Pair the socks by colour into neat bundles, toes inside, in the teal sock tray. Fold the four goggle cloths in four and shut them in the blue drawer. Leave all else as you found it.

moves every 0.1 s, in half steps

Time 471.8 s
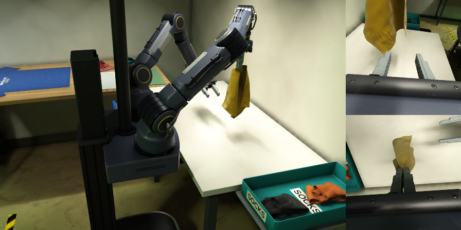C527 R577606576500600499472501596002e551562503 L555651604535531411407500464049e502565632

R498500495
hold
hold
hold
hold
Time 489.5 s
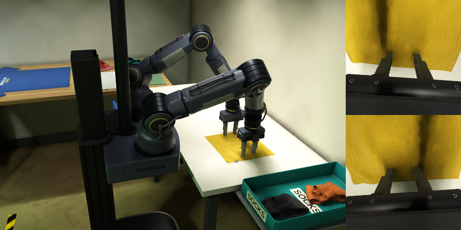C527 R589694536500600499595500531042e568582481 L575693579500600500405500468043e531570566

R497514501 L499516502
R497510501 L497510501
L498504499
L498502499500500500497
hold
hold
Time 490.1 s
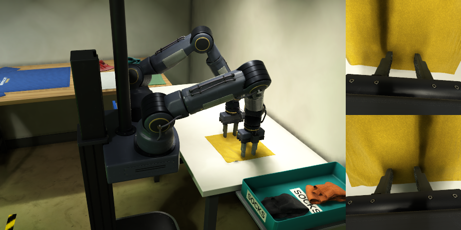C527 R589695536500600499595500531042e568584482 L575695579500600500405500468043e533571567

L497502501500500500509
hold
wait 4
R498504499500500500490 L497502501500500500490
R498504499500500500490 L497502501500500500490
R498504499500500500490 L497502501500500500490
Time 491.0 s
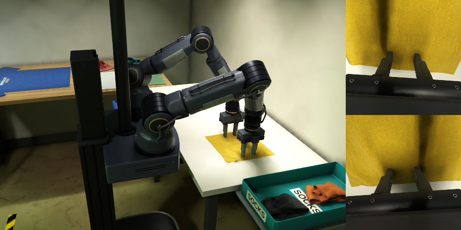C527 R589695536500600499595500531042e568584482 L575695579500600500405500468042e533571567

hold
hold
R497504501500500500495 L498502499500500500496
hold
hold
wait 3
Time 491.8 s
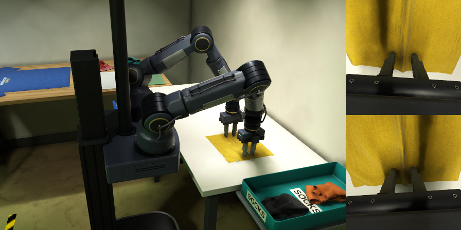C527 R589695536500600500595500531028e568584482 L575695579500600500405500468032e533572566

hold
hold
hold
R498504499500500500490 L497502501500500500490
R498504499500500500490 L497502501500500500490
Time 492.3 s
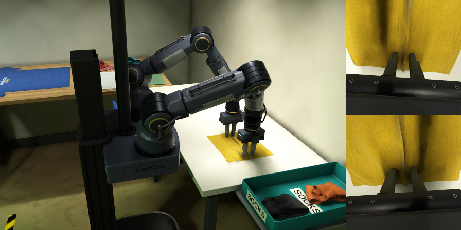C527 R589695536500600500595500531028e568584482 L575695579500600500405500468018e533572566

R497504501500500500490 L497502501500500500495
hold
R496504500500500500495
hold
hold
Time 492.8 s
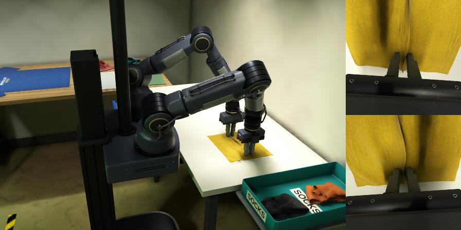C527 R589695536500600500595500531014e568584482 L575695579500600500405500468014e533572566

hold
R496504498500500500493 L496502500500500500493
R496504498500500500493 L496502500500500500493
hold
L497502501
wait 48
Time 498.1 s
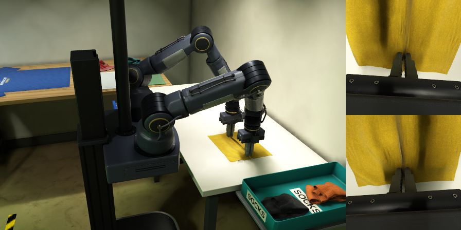C527 R589695536500600500595500531005e568584482 L575695579500600500405500468005e533571567

R498496499 L497496501
R498490499 L497488501
R497478501500500500495 L496478500500500500495e490488493
R496468500 L496470500e488484493
R497462501 L498462499e486480497
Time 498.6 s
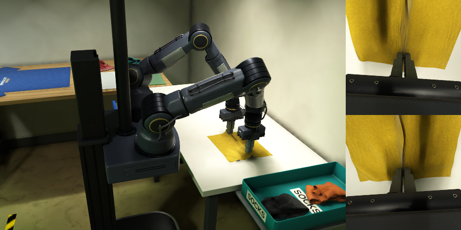C527 R589690536500600500595500531004e567581481 L575690579500600500405500468004e530569566

R497460501 L500460500e483478498
R496452500 L497452501e479472498
R494444499 L494442499e474468497
R492438498 L492436498e470464497
R489438499 L488438496e467466498
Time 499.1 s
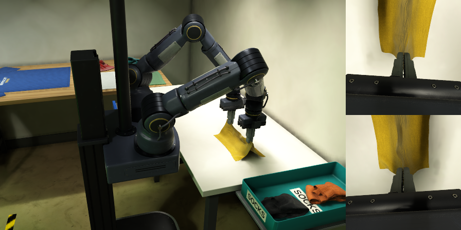C527 R588677535500600500595500531002e562573477 L574677578500600500405500468002e523560565

R482442495 L481442497e465466497
R473448492 L473448492
R461460488 L461460488
R450474484 L450474484499500502500
R442486482498500504500e481480481 L442486482498500504500
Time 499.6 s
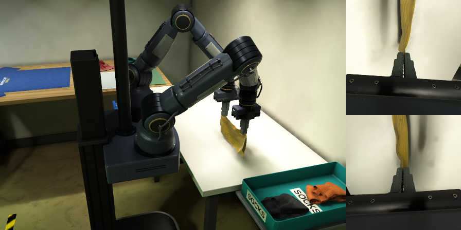C527 R578665532500600500595500531002e555563472 L564664575500600499405499468002e512550564

R441494484498500508500 L442496482499500506500
R451500485498500508500 L451500485499500506500
R465500490497500505500 L465500490499500506500
R481498494 L480498496
L492500498499500502500
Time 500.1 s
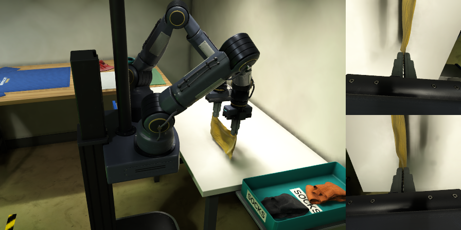C527 R569664529496600498595505531002e552560470 L555664572495600499405495468002e507546564

R497500501
hold
L499498502
hold
hold
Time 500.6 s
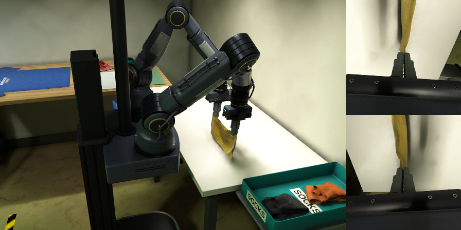C527 R569664529496600498595505531002e552560470 L555664572495600498405495468002e507546564

hold
hold
hold
hold
hold
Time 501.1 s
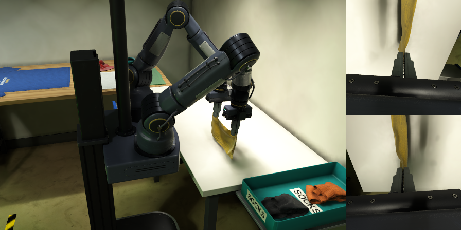C527 R569664529496600498595505531002e552560470 L555664572495600498405495468002e507546564

hold
L497498501
hold
hold
hold
R504508502499500506500 L505510503497500505500
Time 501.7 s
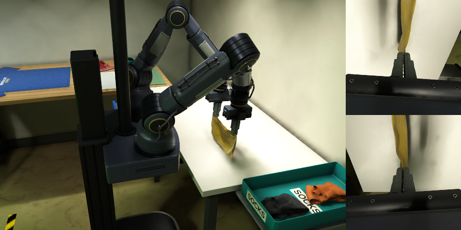C527 R569664529496600498595505531002e552560470 L555664572495600498405495468002e507546564

R512518504496500512500 L513520505496500512500e538526500
R525530509495500518500 L523530508495500518500e555542503
R533534511494500519500 L530534512493500521500e565552510
R536534513493500521500 L535534515491500520500
R538530514493500521500 L538530514492500519500
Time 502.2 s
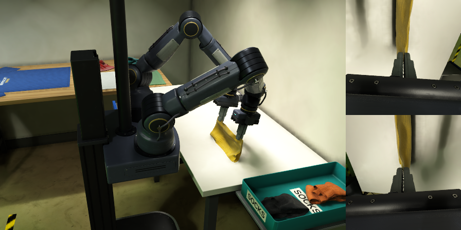C527 R576672532479598493593522531002e562573475 L562672574479597493408478469002e522558566

R538530514494500519500 L538530514494500519500
R539532512493500517500 L539532512494500519500
R539534512493500517500 L538534514493500517500
R538536514493500517500 L538536514493500517500
R536536513494500515500 L536536513493500517500
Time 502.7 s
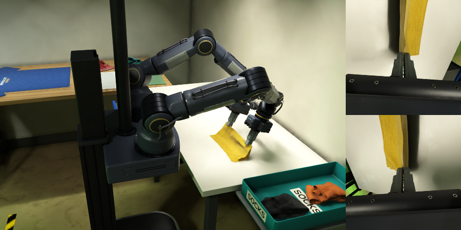C527 R588682535461591487587541528002e571591486 L574681578461591487413459471002e537578572

R536536513495500513500 L535536512494500515500
R536536513495500513500 L535536512495500513500
R533536511495500513500 L534536514495500513500
R525530509497500510500 L527532510497500510500
R517522507499500506500 L518524505499500506500
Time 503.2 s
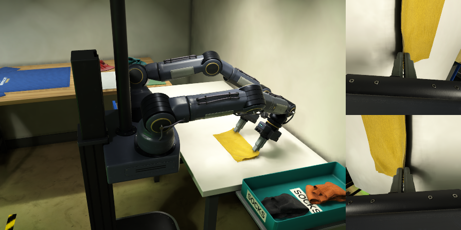C527 R597692539450585483581553526002e572611500 L583691582450585483420447473002e545603579

R508510502498500504500 L508508502498500504500
hold
hold
L496500498
R498498499500500500514 L498500499501500498514
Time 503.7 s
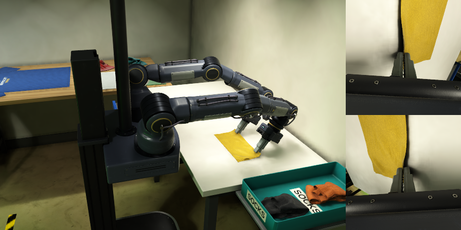C527 R599693539448584482580554526002e572615503 L585693582448584483420445474002e546608581

R502496501 L502496501
R504494502 L504494502500500500500
hold
L497498501
R497498501
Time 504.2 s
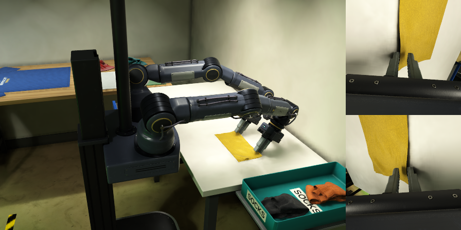C527 R600693539448584482580555526016e571616504 L586692582448584483420445474016e546608581

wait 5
L496498498
hold
hold
hold
R502498501502500496500 L502498501501500498500
R508496502503500495500 L508498502503500495500
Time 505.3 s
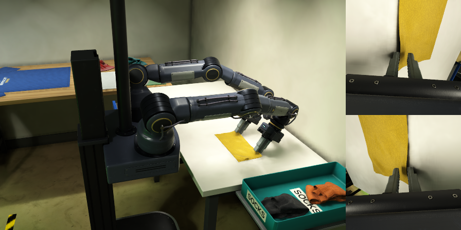C527 R600693540449584483580554526016e571616504 L586692582449584483420446474016e546608581

R512494502503500490500 L513496505503500490500
R515492506505500487508 L515490506503500486507
R515486506505500482500 L515484506505500482500
R513480505507500479519 L513480505507500479519e493450480
R511470501508500477500 L510472503508500477500
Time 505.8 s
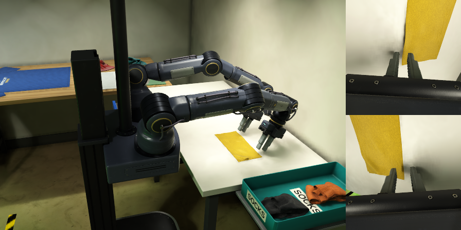C527 R605690541461591487587541529034e572608500 L590690584461591487413459471016e545599578

R506464501508500477506 L506466501508500477524
R502468501506500481500 L503468504506500481500
R499476502505500487500 L499474502505500487500
R499488502 L498486499504500493500
R498494499501500498500e502504492
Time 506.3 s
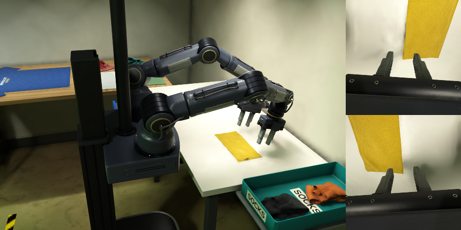C527 R606683541475597492592526530040e571596493 L592683584476597492408474470040e540585574

R498498499
hold
R497498501500502500500
R498494495500506496500 L496496498501494498500
R498490487502512492503 L494494494502486496503
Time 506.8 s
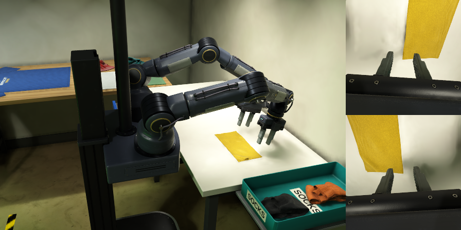C527 R606683541477597492593525528040e571595491 L592683584476597492409475468040e540584574

R497484480503518490500 L491492491503478495500
R498480474502522488504 L488494489503472495504
R499480472503524486500 L489492487504470493500
R496480473503524486500 L489492487504468493506
R495480472503524486500 L490494485503468495500
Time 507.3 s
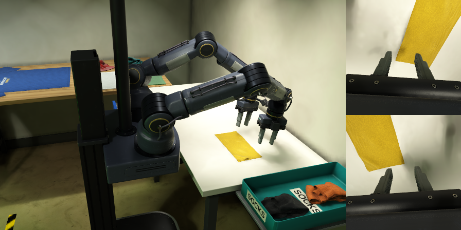C527 R606678534488599499599512509044e568584481 L589681580484598490419481444046e536577571

R495480472502524488503 L490496485505470496500
R495480472503522490500 L490496485505470496500e489488474
R493480471503522490500 L490496485503468495503
R493480471503522490500 L491496484503468495500
R493480471504522493504 L490498485505470496500
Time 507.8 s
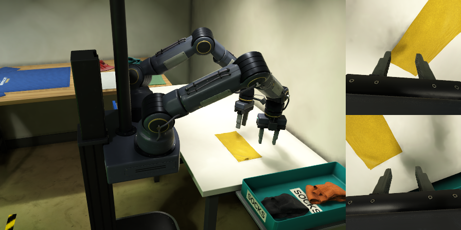C527 R605673526498600503599502487047e562573473 L587680576492599490439487422049e533573565

R491482470503520495500 L489498483504470497500
R490482472502520496500 L491498484504468497500
R489484474502518496500 L491500484504468497500
R491484475504516497505 L491500484504470497503
R490484476503514499500 L491500484504470497500
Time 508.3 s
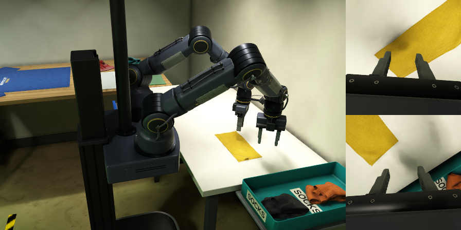C527 R603669518503600506595499469056e557566466 L585680571497600492465491407049e530570558

R489484478503512499500 L491502484504470500500e493506467
R487486477500512500500 L492502482504468500500e494508465
R488486475500512500504 L491502484503468499500e494508469
R486486476503512499500 L492504485503468499500e494508469
R486486476503512499503 L493504483504470500500
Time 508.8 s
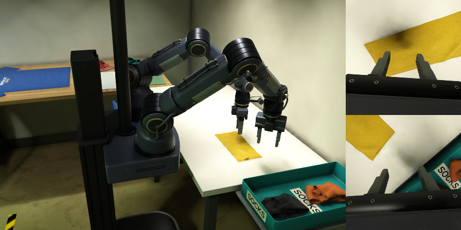C527 R600665512505600508591499458060e552562462 L583681567499600495494495400052e528571549

R484486475503512499500 L493506480504470500503
R483486473503514499504 L490508481504468500500
R481484467503516499500 L491510479504468500500
R475482462504520497505 L492512477503470499500
R473480458504522497500 L493518480503478499500
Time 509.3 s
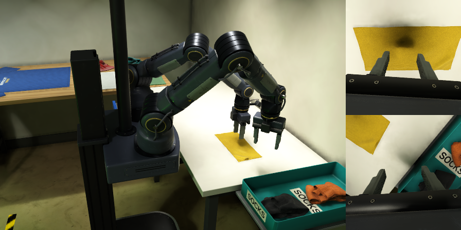C527 R596662504506599509585500447072e544555456 L582684561500600499521499402055e525575541

R472480455504524497506 L492520482503486499500
R477486463505520496500 L496526486
R484492475505514496500 L498526492500498500500
R489494483503510499500 L496524498
R491494488501506498500 L498516499
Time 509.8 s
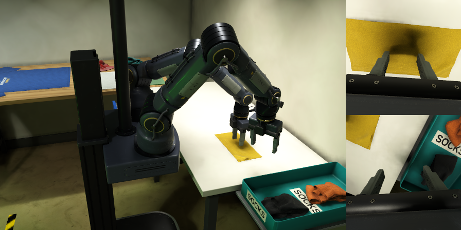C527 R590658494512599512573500432078e534550452 L581691557500600500531500405055e526579537

R494496494501504498500 L497508501
R496498500500502500503
hold
hold
hold
